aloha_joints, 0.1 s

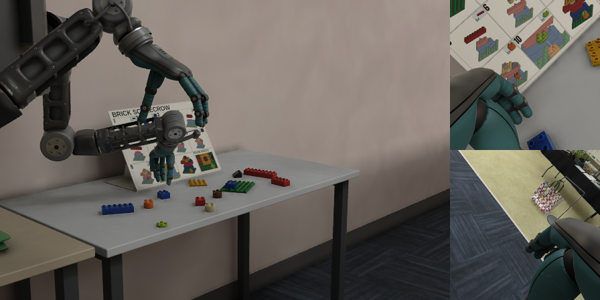R joints 44 47 -22 113 46 -96 31, 563 -298 1137, 0 0 -100, 100 0 0, 96, tips 15 -12 123, 21 106 124, 4 106 125, -13 107 122. L joints -14 6 24 112 -25 -115 105, 254 501 803, 0 0 -100, 72 -69 0, 44, tips 15 -17 124, 24 -76 125, 6 -77 126, -10 -41 66. Torso joints 402. Base. Camera 936 -1368 1308, -24 95 -20, 97 25 0
[-0.241, 0.102, 0.414, 1.962, -0.445, -2.006, 1.826, 0.46, 0.015, -0.017, 0.124, 0.024, -0.076, 0.125, 0.006, -0.077, 0.126, -0.010, -0.041, 0.066, 0.767, 0.817, -0.385, 1.964, 0.804, -1.684, 0.546, 1.00, 0.015, -0.012, 0.123, 0.021, 0.106, 0.124, 0.004, 0.106, 0.125, -0.013, 0.107, 0.122, 0.402, 0.000, 0.000, 0.000]

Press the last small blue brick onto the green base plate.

[-0.232, 0.076, 0.426, 1.955, -0.470, -2.004, 1.829, 0.46, 0.015, -0.018, 0.125, 0.024, -0.077, 0.125, 0.006, -0.077, 0.126, -0.010, -0.041, 0.066, 0.768, 0.816, -0.386, 1.964, 0.804, -1.684, 0.547, 1.00, 0.015, -0.012, 0.123, 0.021, 0.106, 0.124, 0.004, 0.106, 0.125, -0.013, 0.107, 0.122, 0.402, 0.000, 0.000, 0.000]
